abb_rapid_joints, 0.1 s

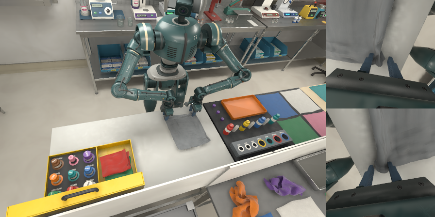R joints 51 35 -93 116 50 -83 -5, 300 -96 16, 0 -1 -100, 100 -1 0, 40. L joints 61 35 -104 116 54 -76 -2, 302 106 16, 0 1 -100, -100 1 0, 41. Torso joints 489. Base. Camera 931 -417 961, -57 27 -77, 27 95 13
T_ROB_R: MoveAbsJ [51.3,34.5,-92.8,115.5,50.4,-82.7,-5.1], vmax, fine, tool0;
T_ROB_R: g_MoveTo 39.7;
T_ROB_L: MoveAbsJ [61.0,35.0,-103.6,116.1,54.1,-76.1,-1.9], vmax, fine, tool0;
T_ROB_L: g_MoveTo 40.5;
Set_torso [489.0];
Set_base [0.0,0.0,0.0];

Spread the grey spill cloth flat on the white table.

T_ROB_R: MoveAbsJ [52.7,35.1,-91.6,117.8,52.3,-84.8,-4.6], vmax, fine, tool0;
T_ROB_R: g_MoveTo 69.7;
T_ROB_L: MoveAbsJ [62.7,35.6,-102.3,118.2,56.1,-78.0,-1.8], vmax, fine, tool0;
T_ROB_L: g_MoveTo 69.6;
Set_base [0.0,-0.1,0.0];
